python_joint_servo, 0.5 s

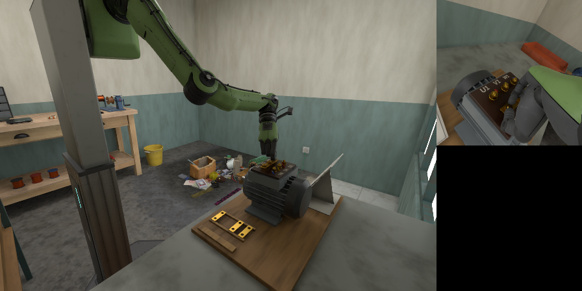R joints 13 34 63 -107 140, 335 -541 189, -1 -18 -98, -90 -42 9, 2, tips 17 35 105, 18 59 108, 7 45 63, -10 42 56. Torso joints 944. Base. Camera -271 -861 469, 68 66 -32, 70 -72 -1
arm.servo_j([0.233, 0.598, 1.093, -1.875, 2.444])
arm.gripper.move(0.002)
arm.move_thumb(0.017, 0.035, 0.105)
arm.move_index(0.018, 0.059, 0.108)
arm.move_middle(0.007, 0.045, 0.063)
arm.move_ring(-0.010, 0.042, 0.056)
torso.move(0.944)
base.move(0.000, 0.000, 0.000)

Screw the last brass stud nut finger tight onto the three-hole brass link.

arm.servo_j([0.000, 0.666, 1.392, -1.695, 1.971])
arm.gripper.move(0.009)
arm.move_thumb(0.017, 0.030, 0.106)
arm.move_index(0.017, 0.064, 0.108)
arm.move_middle(0.007, 0.044, 0.068)
arm.move_ring(-0.010, 0.041, 0.061)
